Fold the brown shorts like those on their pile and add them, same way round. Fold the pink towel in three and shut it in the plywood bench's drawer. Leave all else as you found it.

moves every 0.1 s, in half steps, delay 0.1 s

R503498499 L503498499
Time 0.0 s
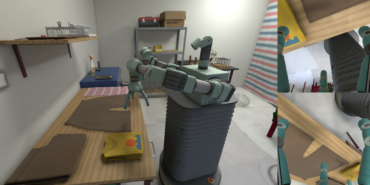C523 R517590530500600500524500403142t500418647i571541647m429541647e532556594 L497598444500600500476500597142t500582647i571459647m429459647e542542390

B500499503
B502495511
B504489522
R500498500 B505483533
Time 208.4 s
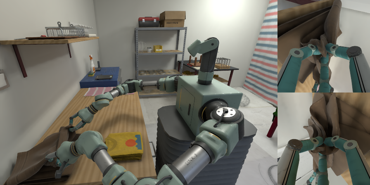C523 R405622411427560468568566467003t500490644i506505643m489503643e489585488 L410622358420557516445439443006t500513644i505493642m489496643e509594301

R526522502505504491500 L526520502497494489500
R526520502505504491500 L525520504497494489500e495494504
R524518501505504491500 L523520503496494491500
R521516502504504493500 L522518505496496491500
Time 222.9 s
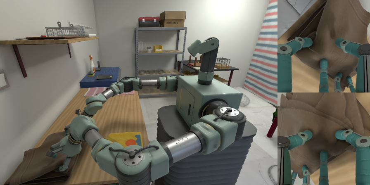C523 R410629401445582484579558522055t500465647i531517647m469518647e483574468 L413628364443582505418443506055t500535646i531483647m469482647e499578313

R502504501 L502504501i499499500
Rm499500500
R502504501 Lm500499500
hold
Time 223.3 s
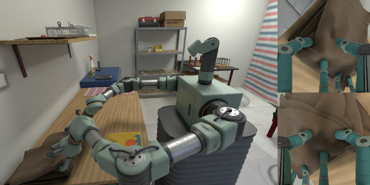C523 R410630401445582484579558522054t500465647i530517646m469517647e483574468 L413628364443582505418442506054t500535646i530483647m469483647e499579314

Ri502503501
Li500498499
Lm500498500
Rm499501500 Li501498500m500498501
hold
Ri502504501 Lm500497501
R500502500500500500500m500501500
Li500498500
R502504501 Lm500498500
R502506501m500501500
Ri502504501
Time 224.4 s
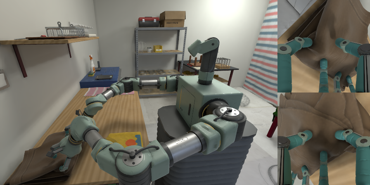C523 R410630401444582485579558522054t500465647i530517646m469518646e483575467 L413628364443582505418442506055t500535646i531482646m469482646e499579314

R502506501
Ri503504502 Li500498501
R502506501
Ri503505502
hold
R502508501
Rm499502501 Lm501498501
hold
Ri503506501
hold
Ri504506501 Li500499500
hold
Ri504507501m500501500 L498502499m500498500
L492500498498500504500
L486498497499500506500
Ri504507502 L479498496498500508500
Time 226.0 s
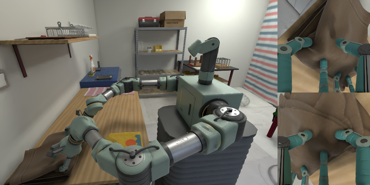C523 R410630401444582485579558522055t500465647i531517646m469518647e483575467 L412628364442581505419442506055t500535646i531482647m469482647e499579314

L477498497500500509500
L475500496500500509500
L474498498499500511500
L474498498499500511500i500501499m500499500
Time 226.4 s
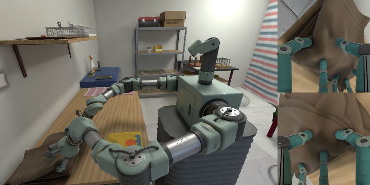C523 R410630401444582485579558522055t500465647i531517646m469518647e483575467 L409628363439579505421439506055t500535646i531481647m469481646e499580315

L474496498499498511500i500501500
L475496496499498511500m501501500
Ri504508502 L475496496499498511500
L475496496499500511500m502502500
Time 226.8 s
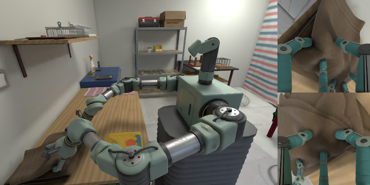C523 R410630401444582485579558522055t500465647i531517646m469518647e483575467 L405627363435576505424435506056t500535646i531482647m468480647e498581316

L474496498501500512500
Ri504508502 L474498498m502502500
L476498499500500509500m503503500
L476496499499500511500
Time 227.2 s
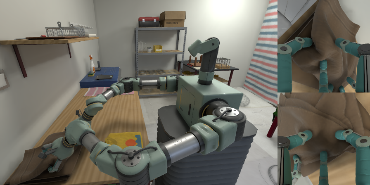C523 R410630401444582485579558522055t500465647i530517647m469518647e483575467 L401627362432573505428431506056t500535646i531482647m468481647e498583317

L476496499499500511500
L476496499501500512500m503502500
L476496499502500510500
L477498497502498510500
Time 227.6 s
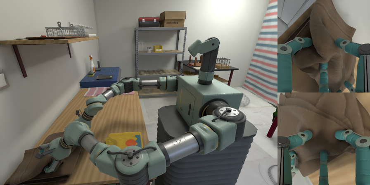C523 R410630401444582485579558522055t500465647i530517647m469518647e483575467 L397627362428569506431428506055t500535646i531482647m469482647e498584319

L476496499500498509500
Ri505509502m501501501 L476498499499498511500m503501500
L476496499499500511500
Rm501501500 L476496499499500511500
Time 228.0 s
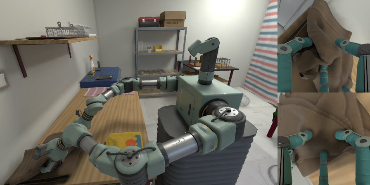C523 R410630401444582485579558522055t500465647i530517647m469518647e483575467 L394626362425566506435425506055t500535646i531482647m469482647e497586321

Ri506509502 L476494499500500509500
L476496499500500509500m504502499
L476496499500498509500
L478496500502498510500
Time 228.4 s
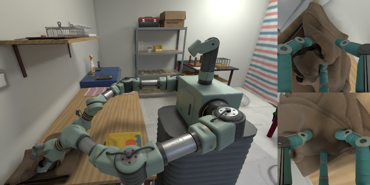C523 R410630401444582485579558522054t500465647i530517647m469518647e483575467 L390626362422562506438422506055t500535646i531482647m469482647e497587323

L478496502502498510500
Ri506509501 L478494500501500512500
L478494500499500511500
Ri507509501 L478494500499500511500
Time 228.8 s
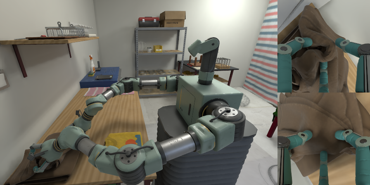C523 R410630401444582485579558522054t500465647i530517646m470518647e483575467 L386625362419558507442419505054t500535646i531482647m470483646e496588325

L478494502499500511500
L478494500501498512500
L478494502501500512500
Ri506509502 L479494501502500510500m501500500
